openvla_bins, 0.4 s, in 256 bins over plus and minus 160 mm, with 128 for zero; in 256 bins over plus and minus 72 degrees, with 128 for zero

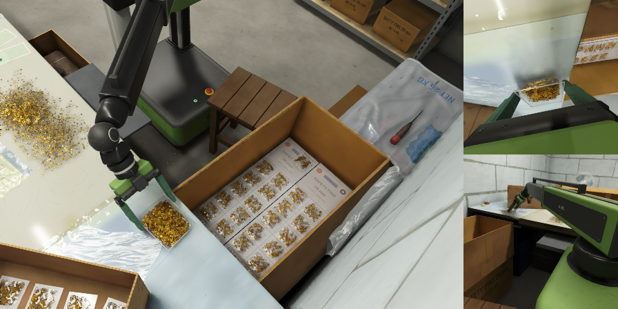R -211 158 984, 39 78 49, 67 -60 44, 104. Camera 1716, 8 -53 -85

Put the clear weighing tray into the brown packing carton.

128 126 125 126 129 127 232
